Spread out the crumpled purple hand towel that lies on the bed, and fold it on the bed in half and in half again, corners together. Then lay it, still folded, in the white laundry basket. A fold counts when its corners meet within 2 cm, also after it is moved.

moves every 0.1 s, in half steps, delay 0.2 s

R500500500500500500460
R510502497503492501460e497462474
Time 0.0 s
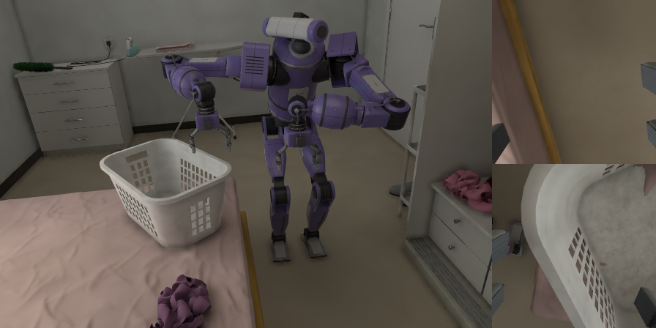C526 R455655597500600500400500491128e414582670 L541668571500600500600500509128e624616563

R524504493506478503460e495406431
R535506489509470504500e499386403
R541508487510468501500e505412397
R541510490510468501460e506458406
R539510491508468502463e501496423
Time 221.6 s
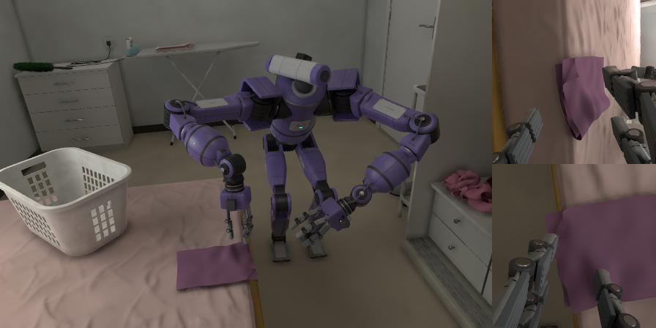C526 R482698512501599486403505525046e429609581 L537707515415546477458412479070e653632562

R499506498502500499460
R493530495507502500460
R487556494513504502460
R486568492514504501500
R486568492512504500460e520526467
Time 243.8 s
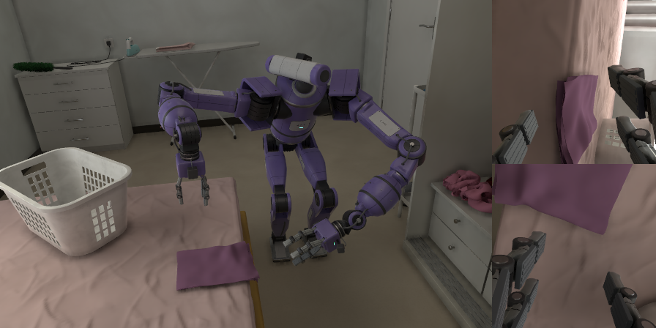C526 R438667534490599509405493471070e420597609 L528722506410533470479409464080e643658564

R422460548513482506500e496494537 L484528484505492509500
R422470557513484506500e496494544 L484526484505494509500
R425480562512488505500 L485528486506494510500
R425490567510490506500 L484528484506494510500
R426498571510490506500 L482530485506494510500
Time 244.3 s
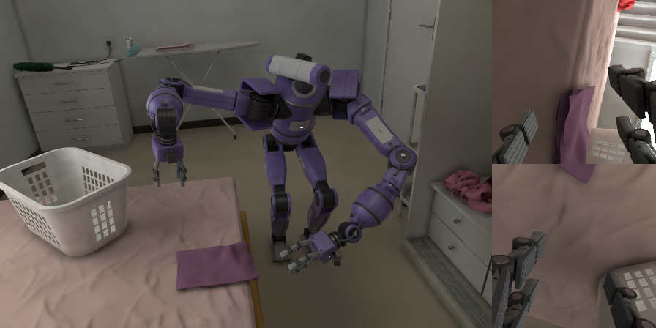C526 R417656547483597519411494455070e419595621 L524730502409526466490410458080e635668565

R427502573509490504500 L481526483506494510500
R427502573509490504500e505490553 L481528483506494510500
R427500573509490504500e506494550 L483526482506494510500
R427500573509490504500e507494547 L484528484506494510500
R427502573509490504500e509490543 L481528483506494510500
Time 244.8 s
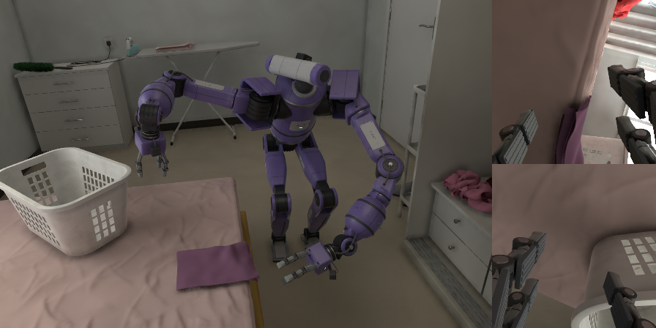C526 R397656567478594526416495446070e420592636 L519738498409518463502412452080e623676566

R427502573512490505500e509490539 L481528483508494509500
R427502573512490505500e510492536 L483528482507494508500
R427500573509490504500e510494536 L483528482505494509500
R428500575509490504500e510494533 L481530483506494510500
R434500569509490504500e509494527 L481524483506494510500
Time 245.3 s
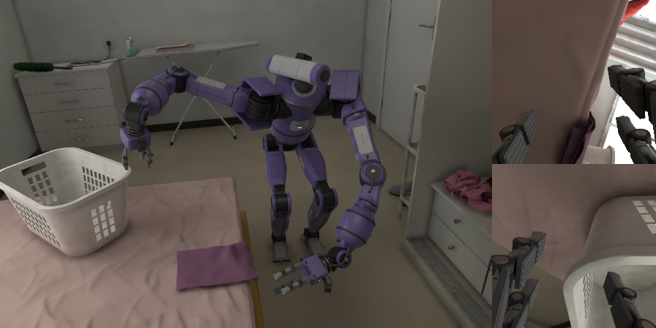C526 R377656587472590532422498437070e423590647 L514745493409512460512416448080e606682569

R457500541 L489514490
R485500514501498502500 L498506497
hold
R502500499
L498498501497500499500
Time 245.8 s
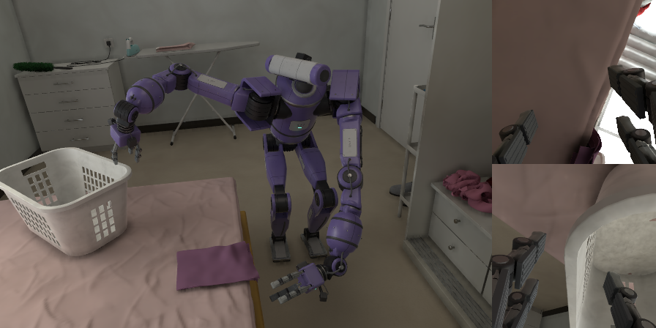C526 R365656598469588535426500433070e424589651 L512749490410508457518418445080e592685572

L492490510489504493500
L485478518478508485500
L483470522471510482500
L482470524470512480500
L482472524471512482500
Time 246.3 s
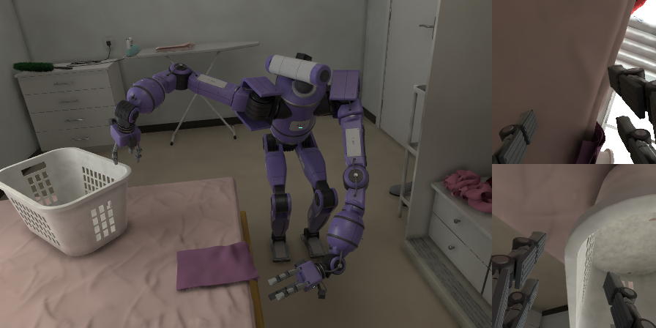C526 R365656598468588535426500433070e424589651 L509746493409510460510411455080e602683569

L482470524471510482500
L482472524471510482500
L481472523472512484500
L479476519475510485500
L478480513479508487500
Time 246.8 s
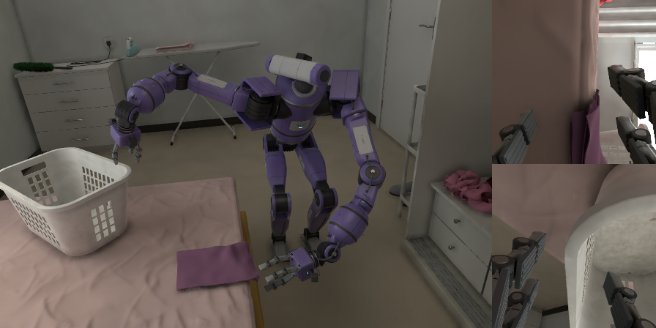C526 R365656598468588535426500433070e424589651 L504738500408516465490402481080e613679567

L473488504
L468494498497502499500
L465498495
L468496493
L475492496
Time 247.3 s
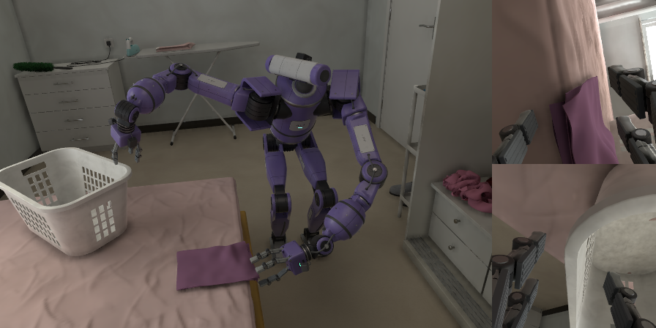C526 R365656598468588535426500433070e424589651 L497735501407519467482402494080e609678566

L486490496
L496488498
L502486499
L508486498
L510486497
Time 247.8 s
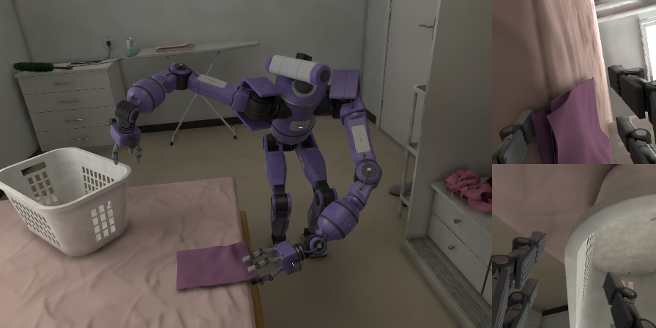C526 R365656598468588535426500433070e424589651 L492732500407519467482402494080e607677565

L511486498
L510486497
L505484497
L505484497
L503484498
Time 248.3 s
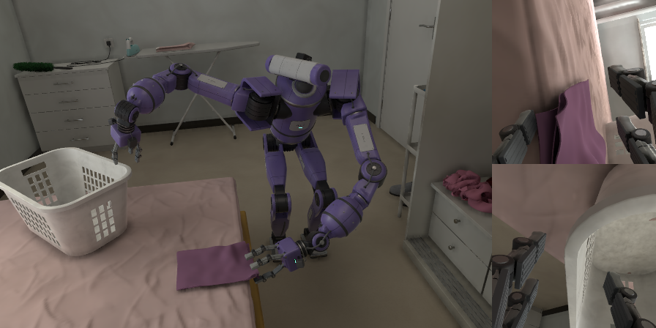C526 R365656598468588535426500433070e424589651 L495728500407519467482402494080e611675564

L503484498
hold
L500496500
hold
hold
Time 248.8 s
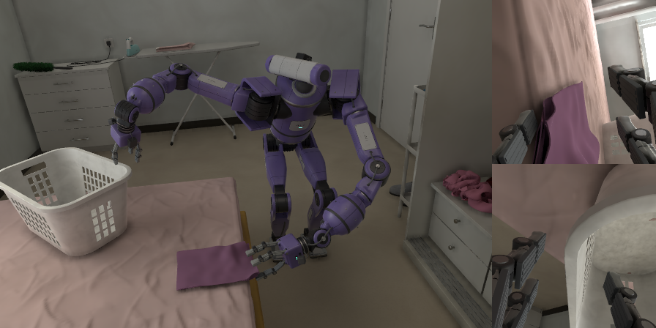C526 R365656598468588535426500433070e424589651 L495725499407519467482402494080e613674563

hold
L502514499e494500497
L502526499
L501532502
L504530502
L519524505
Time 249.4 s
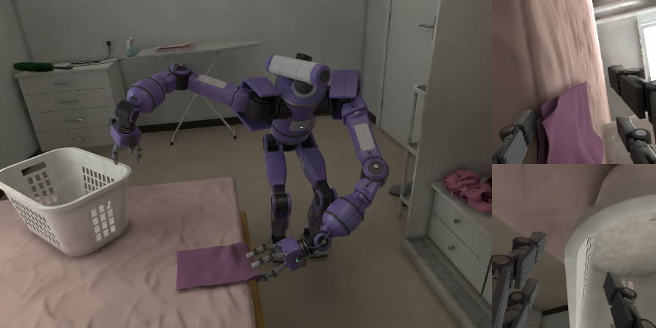C526 R365656598468588535426500433070e424589651 L495729499407519468483402494080e611675563

L535516508
L548512511
L552510514
L554508513
L549508513
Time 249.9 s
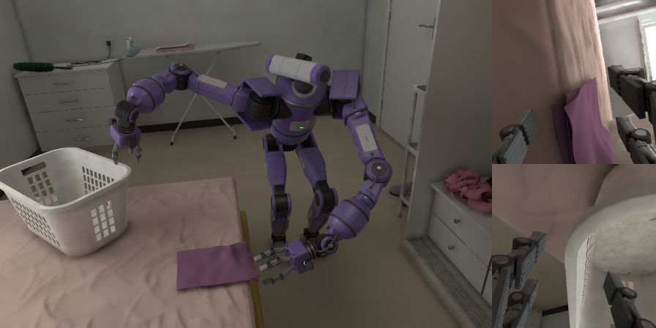C526 R365656598468588535426500433070e424589651 L505734502407519467482402494080e618677566

L531506510
hold
L500500500
hold
R506502494500498500470
R532510467499492494500 L500500500
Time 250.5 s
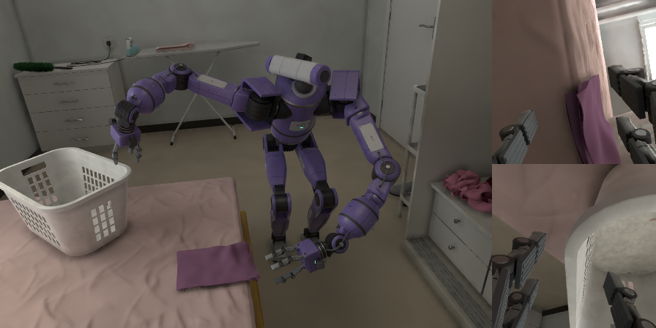C526 R365656598468588535426500433070e424589651 L512735504407519467482402494080e625677568

R560516437497484488500
R576520423496480486500
R577522422496480486500e488514472
R576520423495482484500e487518466
R576520423495482484500e488514463
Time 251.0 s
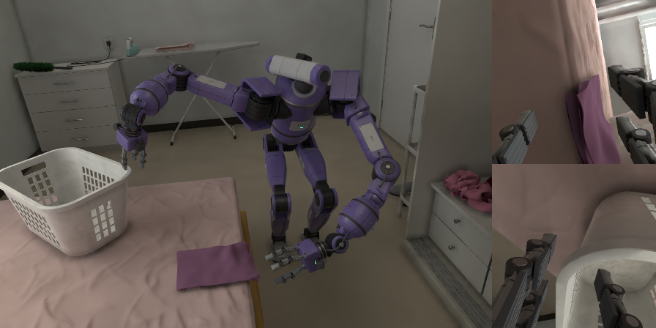C526 R378660585472591529435504424040e422591645 L512735504407519467482402494080e625677568

R576522423495480484500e489512458
R574522424495480487500e490512455
R571530428495480487500e492514451
R568538430495480484500
R559552435494478485500
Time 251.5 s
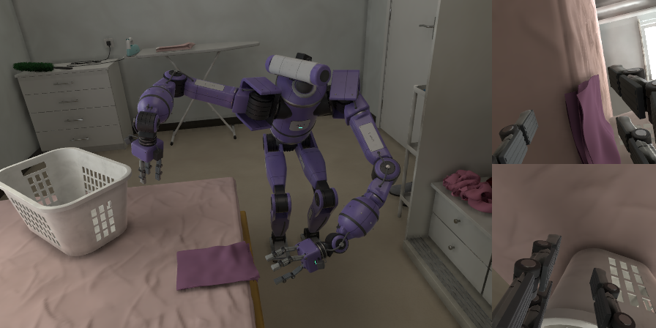C526 R399666564479596521450508414040e419594633 L512735504407519467482402494080e624677568

R551564440492474486500
R546576448492470486500
R541586451491470489500
R539590452491472489500
R537590453491472489500
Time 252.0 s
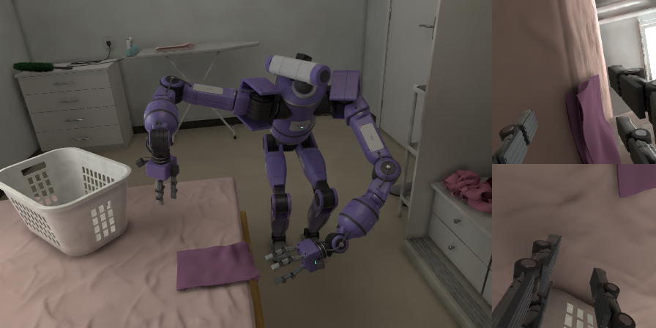C526 R414683548488599512474508404040e419597620 L512735504407519467482402494080e625677568

R537590453490470487500
R536590454490470487500
R533586457492474491500
R528580465493478492500
R514570480
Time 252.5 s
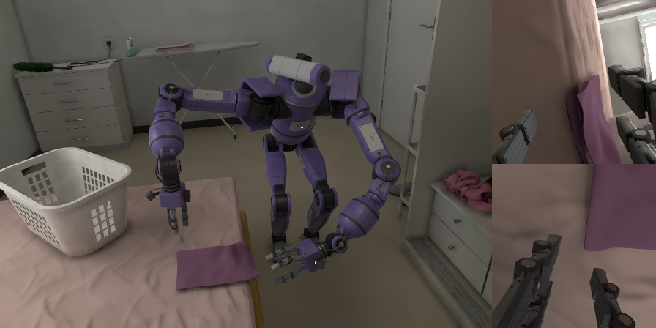C526 R425708535497600503501503400040e420602603 L512735504407519467482402494080e625677568

R501556495497496499500
R498532501
hold
hold
hold
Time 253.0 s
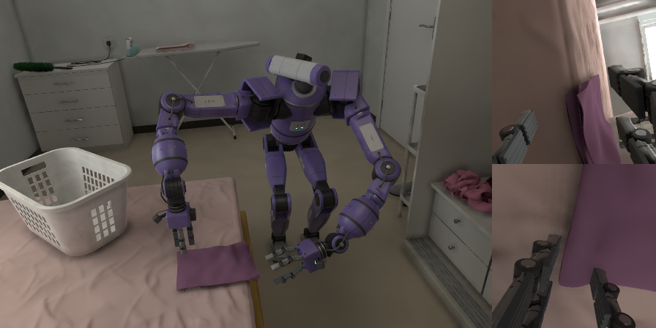C526 R427722531499600500509500400040e422606596 L512735504407519467482402494080e625677568

R499502503485500497500
R501504506470500497500
R499504510466500497500
R501504509466500497500
R501506509467500496500
